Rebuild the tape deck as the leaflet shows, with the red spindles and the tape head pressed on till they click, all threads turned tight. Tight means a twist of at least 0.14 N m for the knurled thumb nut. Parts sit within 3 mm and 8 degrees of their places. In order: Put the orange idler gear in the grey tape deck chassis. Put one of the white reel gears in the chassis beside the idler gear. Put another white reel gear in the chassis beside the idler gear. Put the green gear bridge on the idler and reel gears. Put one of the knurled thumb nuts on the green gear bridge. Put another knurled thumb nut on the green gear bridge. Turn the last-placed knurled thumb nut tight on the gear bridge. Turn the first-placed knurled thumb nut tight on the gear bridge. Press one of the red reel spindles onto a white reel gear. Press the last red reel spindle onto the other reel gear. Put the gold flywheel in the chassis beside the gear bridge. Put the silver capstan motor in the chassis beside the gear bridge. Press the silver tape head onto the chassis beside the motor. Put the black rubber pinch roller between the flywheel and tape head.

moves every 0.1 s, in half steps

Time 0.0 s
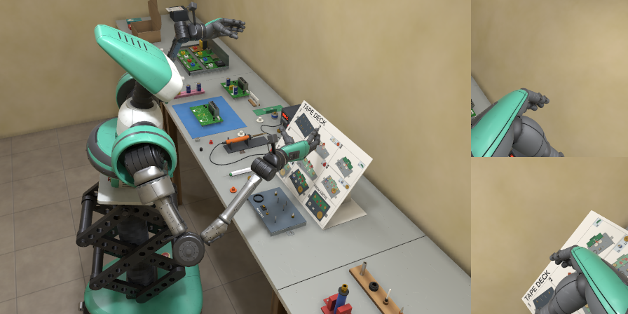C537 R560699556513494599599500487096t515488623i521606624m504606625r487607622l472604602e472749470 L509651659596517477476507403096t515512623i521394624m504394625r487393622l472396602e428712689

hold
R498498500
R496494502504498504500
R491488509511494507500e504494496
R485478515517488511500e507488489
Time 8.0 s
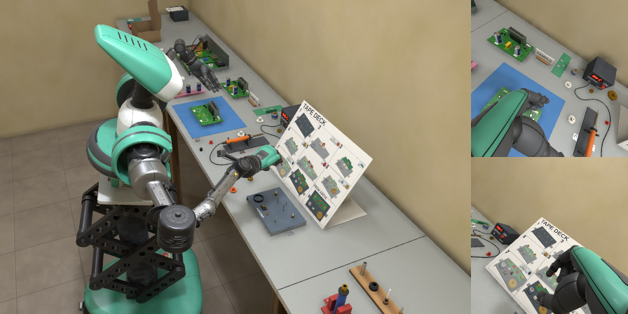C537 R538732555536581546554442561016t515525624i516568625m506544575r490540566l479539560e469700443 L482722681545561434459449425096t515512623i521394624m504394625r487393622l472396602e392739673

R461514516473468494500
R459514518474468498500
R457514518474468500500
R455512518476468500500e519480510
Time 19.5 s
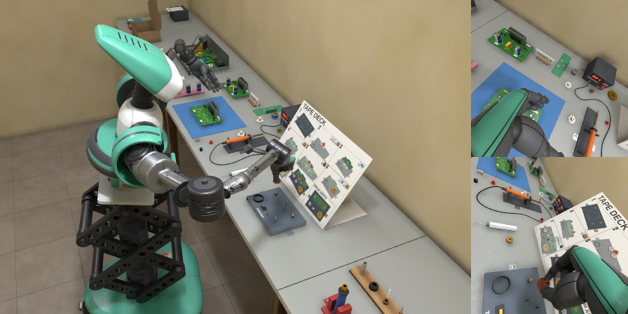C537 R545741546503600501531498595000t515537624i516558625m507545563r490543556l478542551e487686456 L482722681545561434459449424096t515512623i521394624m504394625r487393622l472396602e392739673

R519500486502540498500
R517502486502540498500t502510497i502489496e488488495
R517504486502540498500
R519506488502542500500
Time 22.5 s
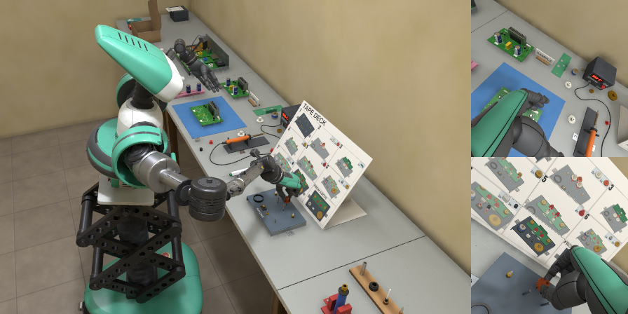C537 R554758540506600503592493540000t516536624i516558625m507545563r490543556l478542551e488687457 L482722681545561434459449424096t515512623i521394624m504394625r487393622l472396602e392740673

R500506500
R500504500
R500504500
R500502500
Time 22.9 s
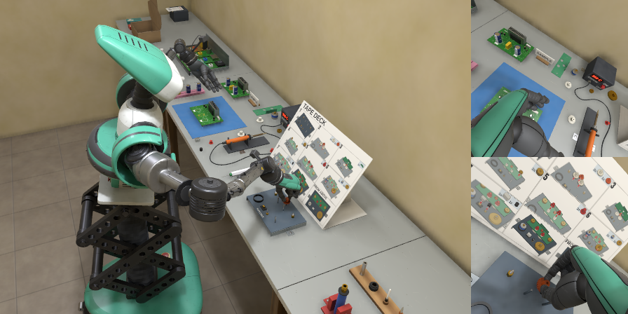C537 R554759540506600503592493540000t516536624i516558625m507545563r490543556l478542551e488687457 L482722681545561434459449424096t515512623i521394624m504394625r487393622l472396602e392740673

hold
hold
R500506500
R500514500
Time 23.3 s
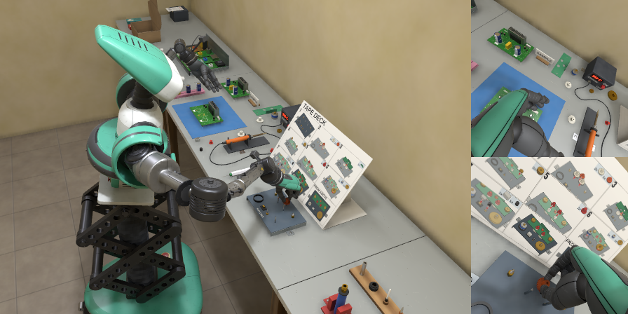C537 R554760540506600503592493540000t516536624i516558625m507545563r490543556l478542551e488688457 L482722681545561434459449424096t515512623i521394624m504394625r487393622l472396602e392740673

R500520500
R500518500
R500514498
R500508498
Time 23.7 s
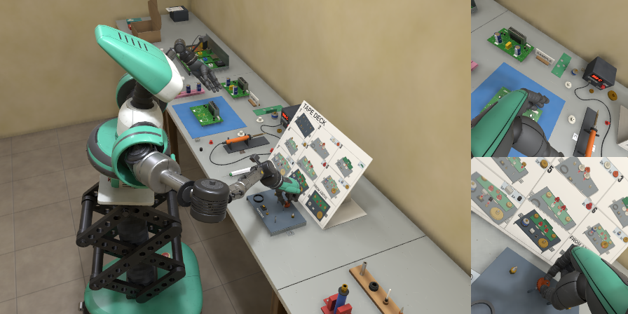C537 R554763540506600503591493540000t516536624i516558625m507545563r490543556l478542551e489689457 L482722681545561434459449424096t515512623i521394624m504394625r487393622l472396602e392740673

hold
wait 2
L502498498
L509498493500502498500
L519494488502504496500
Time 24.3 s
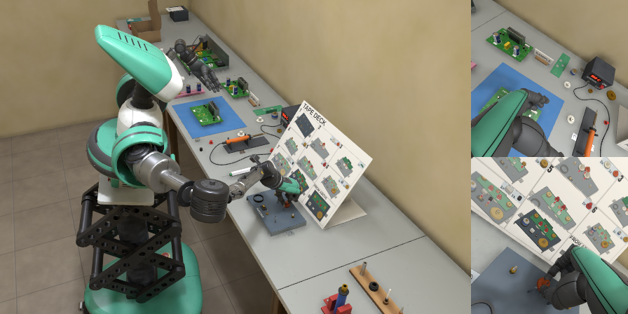C537 R554763540506600503592493540000t516536624i516558625m507545563r490543556l478542551e489689457 L484722681545560434458449425096t515512623i521394624m504394625r487393622l472396602e393739673

L528492481504506496500e519496508
L538488475504506496500e527496512
L547486468503508494500e531494515
L553484461505510491500e534492519
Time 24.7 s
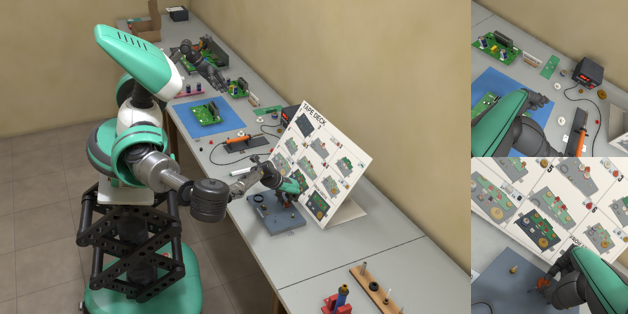C537 R554763540506600503592493540000t516536624i516558625m507545563r490543556l478542551e489689458 L492719675544560433452453426096t515512623i521394624m504394625r487393622l472396602e397738675

R500502500 L558480453505512491500e540488521
L561478446507512491500e544484522
L563476440509514489500e544480522
L560476434509514489500e544476522
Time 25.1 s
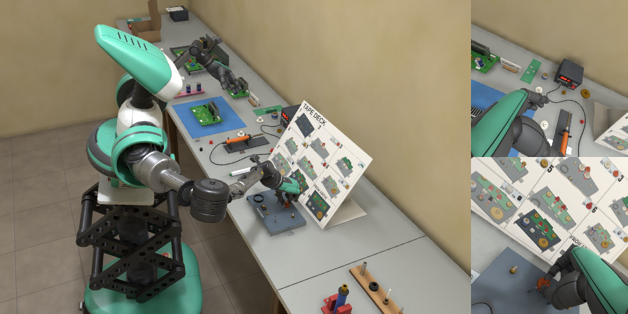C537 R554763540506600503592493540000t516536624i516558625m507545563r490543556l478542551e489689458 L503716666542561433444459428096t515512623i521394624m504394625r487393622l472396602e406735680

L560476430511514489500e546468524
L558476429513512489500e544466524
L552480429513512489500e542462522
L546482430513512489500e536456521
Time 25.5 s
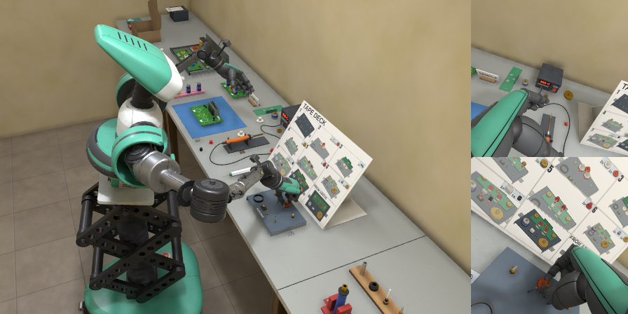C537 R554763540506600503592493540000t516536624i516558625m507545563r490543556l478542551e489689458 L514711651540564434435469431096t515512623i521394624m504394625r487393622l472396602e415727685

L540490434515512489500e530452519
L533494441515510491500e524450518
L528500449513508491500e517448515
L522504458513504491500e509444513
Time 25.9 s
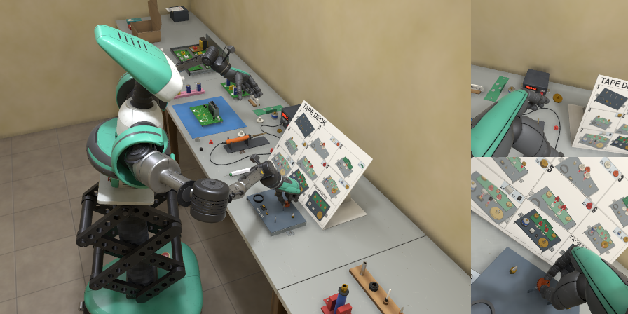C537 R554763540506600503592493540000t516536624i516558625m507545563r490543556l478542551e489689458 L521710639539569439428481433096t515512623i521394624m504394625r487393622l472396602e420716689

L517510470513502493500e501444512
L513514483511500493500e495444509
L509516493509500493500e485446507
L504520504508498495500e478450506
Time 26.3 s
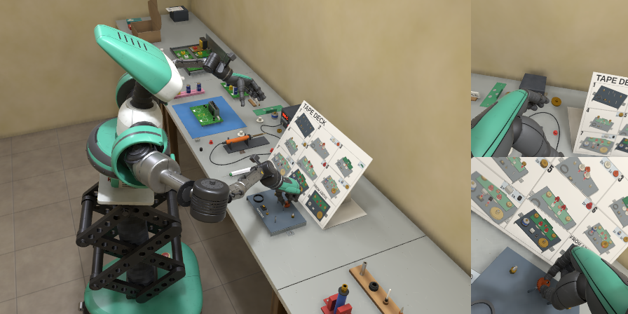C537 R554763540506600503592493540000t516536624i516558625m507545563r490543556l478542551e489689458 L525713635542572444427490432096t515512623i521394624m504394625r487393622l472396602e420706691

L501520514508494495500e474452504
L496522522506492495500e466460501
L492522527502492496500
L489522531500492496500
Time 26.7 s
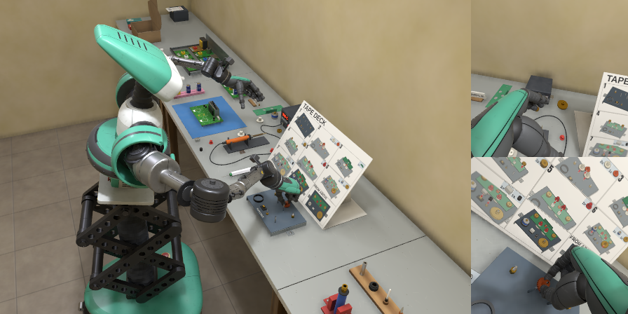C537 R554763540506600503592493540000t516536624i516558625m507545563r490543556l478542551e489689458 L524718640548572449431495428096t515512623i521394624m504394625r487393622l472396602e413697691

Re498500500 L489522531498492496500e461480495
L487518531496490496500e463490495
L487516531494490497500e463496495
L487514529494492497500e465494493
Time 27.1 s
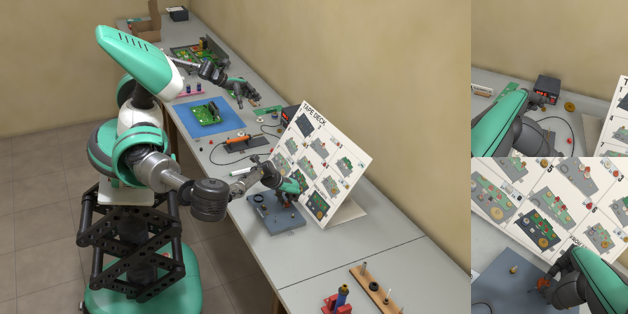C537 R554763540506600503592493540001t516536624i516558625m507545563r490543556l478542551e489688458 L522722647553569450436495424096t515512623i521394624m504394625r487393622l472396602e405694690

L484516526492492497500e465498493
L486516521492492497500e473504492
L489510517492494497500e471504495
L491508513494496499500e478504496
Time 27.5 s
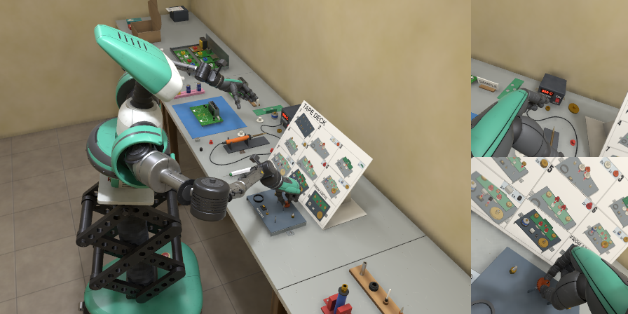C537 R554763540506600503592493540000t516536624i516558625m507545563r490543556l478542551e489688458 L520724651557565449439492421096t515512623i521394624m504394625r487393622l472396602e399694689

L491506511494496499500e482506496
L493506509496496498500
hold
L498502502498498500500
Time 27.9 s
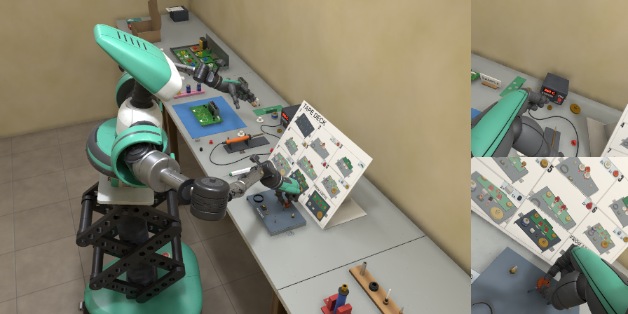C537 R554763540506600503592493540000t516536624i516558625m507545563r490543556l478542551e489688458 L518725652559562449441490420096t515512623i521394624m504394625r487393622l472396602e396695688

hold
L500500500500500500500
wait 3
Li498500500m500512501r500507501l500501501
Li496500500m500543488r500533498l502518507
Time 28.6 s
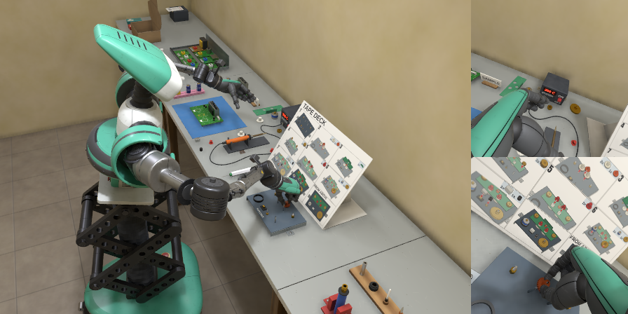C537 R554763540506600503592493540000t516536624i516558625m507545563r490543556l478542551e489688458 L518725653559562449441490420096t515512623i520394624m504401626r487397622l472397603e396695688

Li495500500m501559464r502561474l505549500
Lm502545454r502555453l507563474
Li498500500m502520465r504531452l505544454
Lr502506471
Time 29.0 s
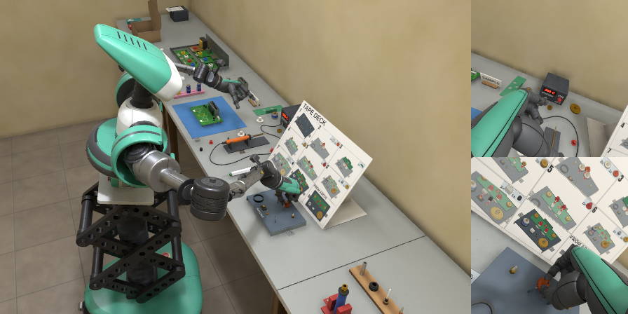C537 R554763540506600503592493540000t516536624i516558625m507545563r490543556l478542551e489688458 L518725652559562449441490420071t515512623i516396624m506456580r490459575l478462572e396695688

Lm501502493r500501491l500500480
Lm500501495r500500494l501500494
Rt500506498i501495498 L500504504504504498500t500495501i500505501l501500496
R500500500t500501500i500499500 L499516514513510491500t500490501i500510501
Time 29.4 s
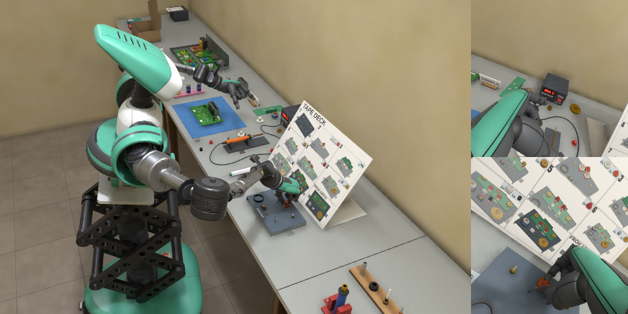C537 R554763540506600503592493540001t516536624i516558625m507545563r490543556l478542551e489688458 L518726653559562449440491420070t515511623i516396624m506457574r490459567l479461561e395695688

Rt500499500i500501500 L498526520523516488500t500488501i500511501
R500498500t500498500i500501500 L498526520529518487500t500487500i500513500
R500488500t500497500i500502500 L500524520531518489500t500487500i500513500
R500468500t500497500i499502500 L502522518533518491500t500487500i500513500
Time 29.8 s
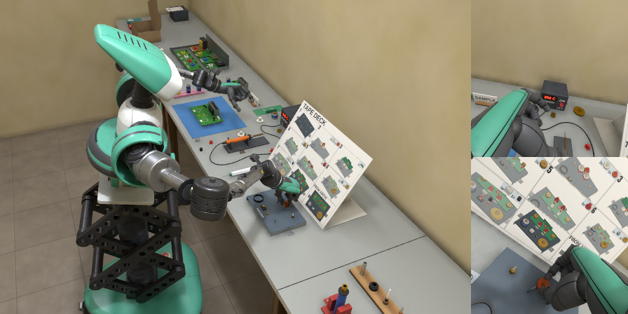C537 R554762540506600503592493540004t516533624i516560625m507545563r490543556l478542551e489688458 L518731658558568455430513430042t515493624i516415625m506457574r490460566l479461560e392694687

R500444498502502498500t500492500i499508500m500500502r500499502l500499502 L499520516534520493500t500486500i500513500
R497426494506508497500m500500504r500498506l500499503 L499518516534520495500t500488500i500512500
R493418485510516499500m500499505r500499504l501497504 L499520514534518497500t500490500i500505500
R485422471516522501500m500499508r500498506l501499505 L501520512532518501500t500498500i500504500
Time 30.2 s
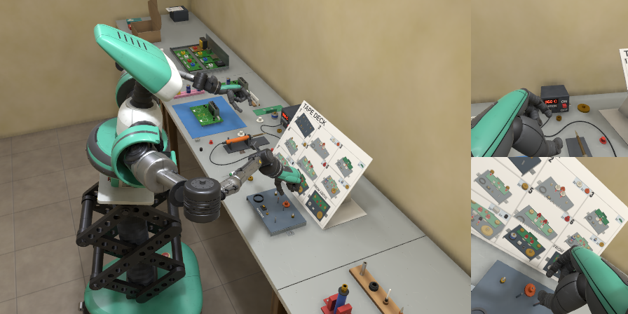C537 R553747538508599508594490532015t515526624i515568625m507544567r490542561l479539555e485685454 L518736661555576465422531445022t515479624i516426625m506457574r490460566l479461560e392693687

R482436457520528500500r500499505l500500503 L501522508533520505500t500498500
R477452448522530502500m500500505l500500503 L501522506531520507500t500501500
R475464444522530502500 L502524504531520509500t500494499i500506499m500500499r500500499l500500499
R475474444522530504500m500500502r500500501 L502526502529522511500t500499500i499500500m500499500r500501500l500499500
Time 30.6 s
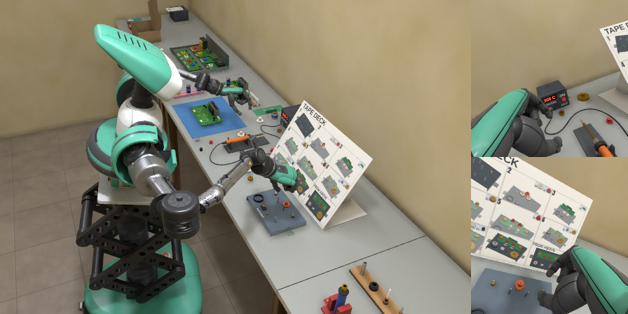C537 R548738527510597522599488510015t515526624i515568625m507544573r490541565l478539558e472690445 L518741663546585475414536465018t515477624i516430625m506457573r490460566l479461559e394691687

R475480444522530504500l500500501 L500526500527522514500t500494499i500505499m500500499r500500499l500500499
R475486446523530506500 L498528498526522518500t500501501i500498501m500500501r500500501l500500501
R475488446523530506500 L498528496524522520500t500501500m500500501
R477488446523528508500 L498528496524522520500
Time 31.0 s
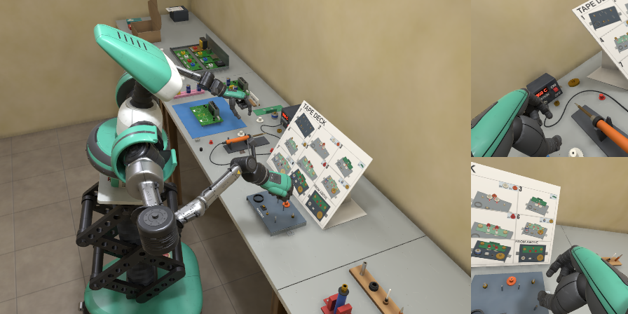C537 R543734517512593535599492487015t515526624i515568625m507544574r490541566l478539559e458697439 L518747663531594485405529485019t515477624i516429626m506457574r490460566l478461560e399691689

R477488448525528510500e437546490 L497528494522524520500t500501500
R477488448525528510500e439544491 L497528492520524522500
R475488450523526510500 L495530492520524524500
R473490448523526512500 L495532492518522524500i499500500
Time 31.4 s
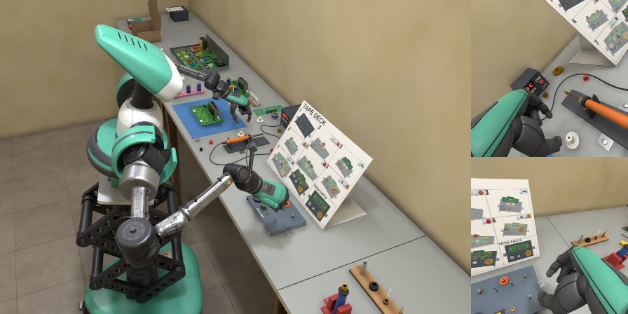C537 R539732506514586548595502468015t515526624i515568625m507544574r490541566l478539559e445706437 L516754662514599495401514505020t515478624i516429626m506457574r490460566l478461560e405694690

R475488448523526512500 L495528492514518519500
R475488446525526514500 L498516496507510509500
R473486446525524514500e451534508
R471486444524522516500e455538510 L500498500
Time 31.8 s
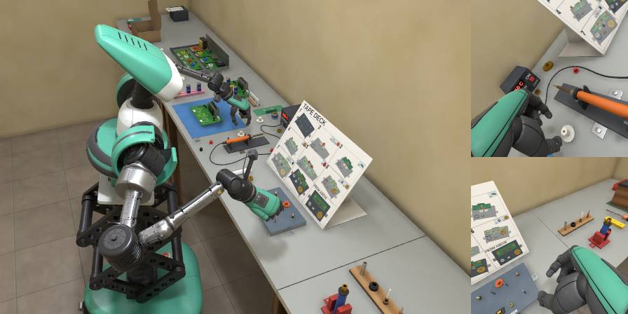C537 R533729496517578561586518453015t515526624i515568625m507544574r490541566l478539559e433713438 L515757661507600499401507511020t515478624i515428626m506457574r490460566l478461560e409697691

R471486444524522516500
R471486442526522518500
R467488441526522518500
R462486435524520518500
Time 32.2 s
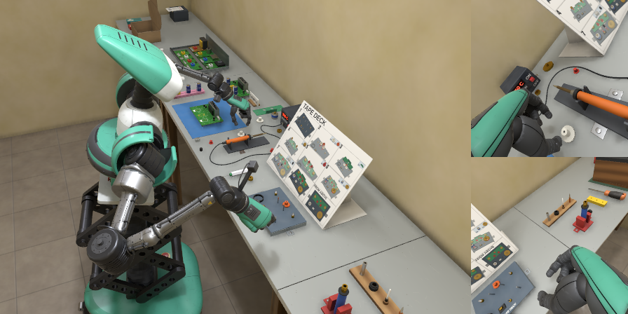C537 R527726484518568571575537445015t515526624i515568625m507544574r490541566l478539559e425719440 L516757661507600499401507511020t515478624i515428626m506457574r490460566l478461560e409696691

R462484437522518518500e471522513
R465486443520514516500e481520512
R474490458515510511500
R488494479507504505500
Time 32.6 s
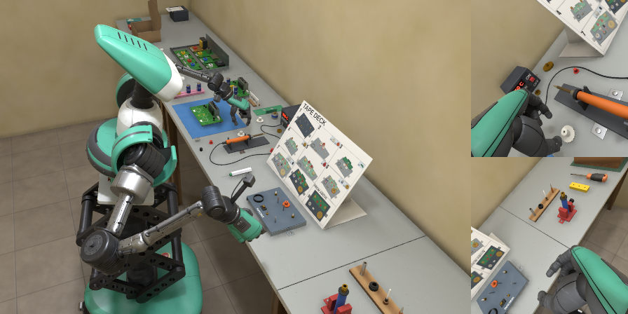C537 R520723474519560577565551444015t515526624i515568625m507544574r490541566l478539559e420723443 L515757661507600499401507511020t515478624i515428626m506457574r490460566l478461560e409696691

hold
hold
R500500500
L498508498
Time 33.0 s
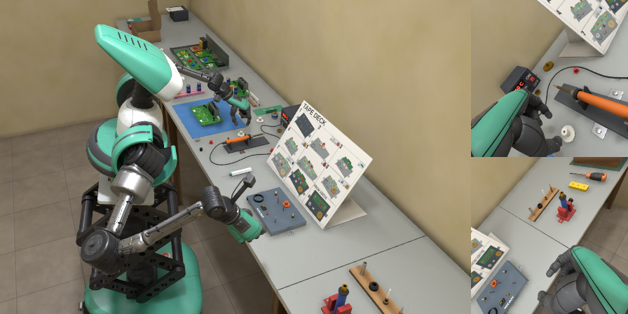C537 R520723474519561577565551444015t515526624i515568625m507544574r490541566l478539559e420723443 L516757661507600499401507511020t515478624i515428626m506457574r490460566l478461560e409696691

L498526496
L495542494
L498548496
L498542498
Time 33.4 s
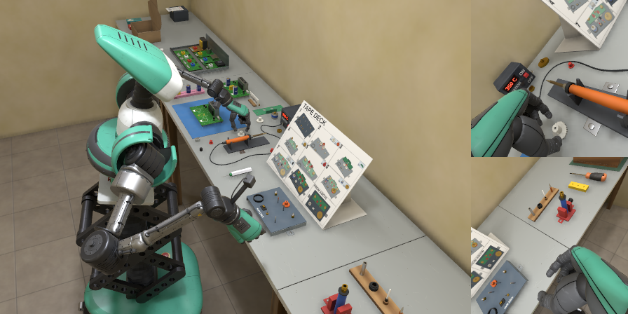C537 R520723473519561577565551444015t515526624i515568625m507544574r490541566l478539559e420723443 L515764660507600499401507511020t515478624i515428626m506457574r490460566l478461560e410698691

L498532498
L498522498
L500514500
L500508500
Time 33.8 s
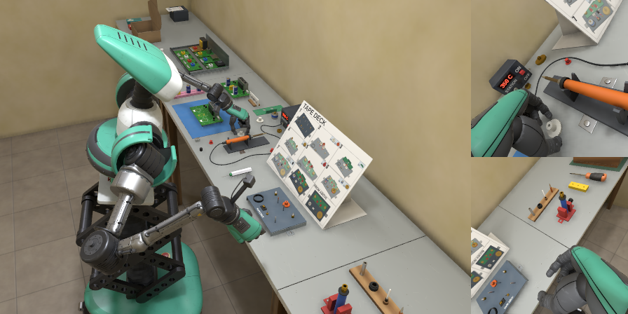C537 R520723473519561577565551444015t515526624i515568625m507544574r490541566l478539559e420723443 L515768660508600499401508511020t515478624i515428626m506457574r490460566l478461560e411699691

hold
hold
L500500502t500498500i500504499
L500492502t500495500i500507499
Li500506500
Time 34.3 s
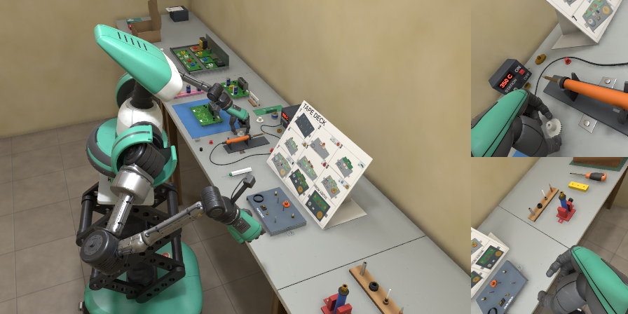C537 R520723474519561577565551444015t515526624i515568625m507544574r490541566l478539559e420723443 L515768660507600499401507511017t515476624i515431625m506457574r490460566l478461560e411699691

L500494500502500500500t500496500i500504500
Lt500496500i500504500
Lt500496500i500505500
Lt500496500i500505500
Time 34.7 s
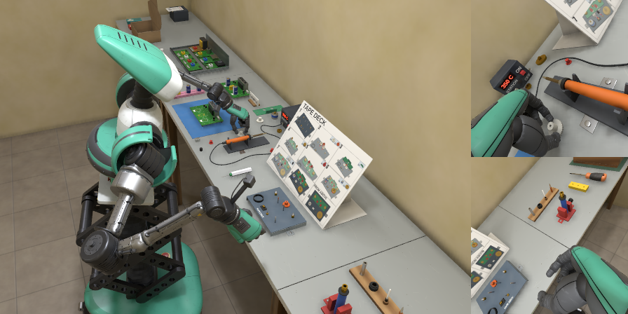C537 R520723473519561577565551444015t515526624i515568625m507544574r490541566l478539559e420723443 L515767660507600500401507511009t515471624i515437625m506457574r490460566l478461560e411699691

Lt500496500i501505500
Lt500496500i501505500
L500498500t500496500i501505500
L500492502t500498499i500503499r500500499l500500499
